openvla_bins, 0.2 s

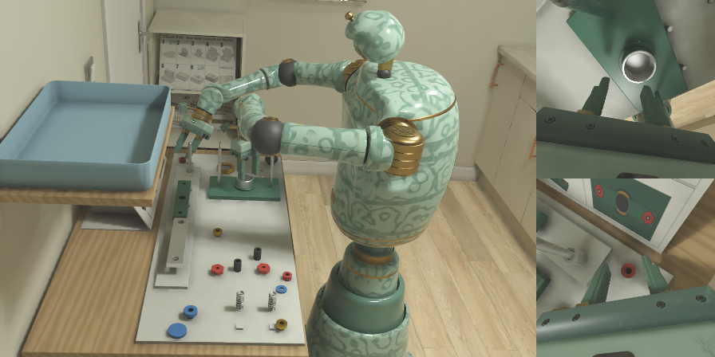R -284 -87 1960, -46 89 -2, -74 -37 56, 48. L -60 -15 1781, -4 88 47, 69 -32 65, 48. Base. Camera 964, 7 -87 -50

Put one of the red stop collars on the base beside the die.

128 136 132 128 128 128 110 139 143 97 116 138 122 111 128 128 128
